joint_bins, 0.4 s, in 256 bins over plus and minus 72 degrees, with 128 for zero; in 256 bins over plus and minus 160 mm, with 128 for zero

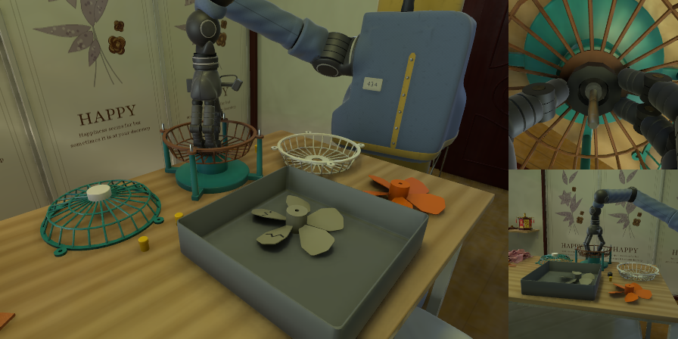R joints 128 44 -120 110 -80 24 125, 717 -298 105, 0 0 -100, 91 42 0, 43, tips 0 -34 176, 15 32 178, -15 31 178. Torso joints 460. Base. Camera 1295 236 384, -75 -51 -43, -56 83 -1

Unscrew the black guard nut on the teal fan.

131 127 123 128 131 130 56 47 128 128 128 128 128 128 128 128 128 127 128 128 128
